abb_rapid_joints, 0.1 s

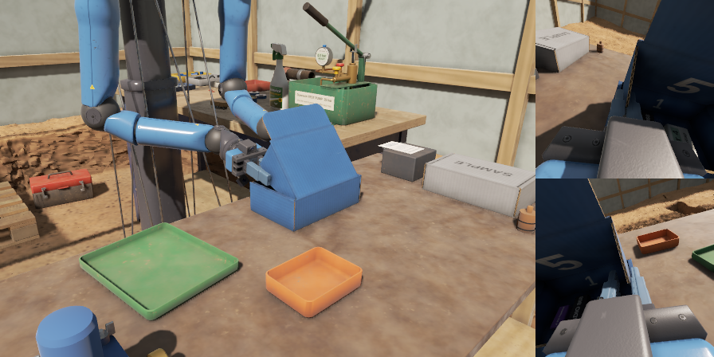R joints -39 -15 99 -82 -48 92, 493 -96 102, 97 -16 -18, -17 -98 -5, 22. L joints -24 -17 101 -78 -22 84, 518 106 103, 98 -5 -18, -4 -100 6, 6. Torso joints 728. Base. Camera 1081 -767 440, -62 70 -36, 75 66 0
T_ROB_R: MoveAbsJ [-38.5,-15.5,99.3,-81.9,-47.6,92.1], vmax, fine, tool0;
T_ROB_R: g_MoveTo 22.1;
T_ROB_L: MoveAbsJ [-24.4,-17.2,101.0,-77.5,-21.8,83.9], vmax, fine, tool0;
T_ROB_L: g_MoveTo 6.0;
Set_torso [728.0];
Set_base [0.0,0.0,0.0];

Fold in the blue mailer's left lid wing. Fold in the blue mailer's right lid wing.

T_ROB_R: MoveAbsJ [-42.0,-17.5,101.6,-81.7,-51.2,92.3], vmax, fine, tool0;
T_ROB_R: g_MoveTo 22.0;
T_ROB_L: MoveAbsJ [-24.5,-17.3,101.0,-78.3,-21.9,84.7], vmax, fine, tool0;
T_ROB_L: g_MoveTo 0.0;
Set_base [0.0,0.1,0.0];
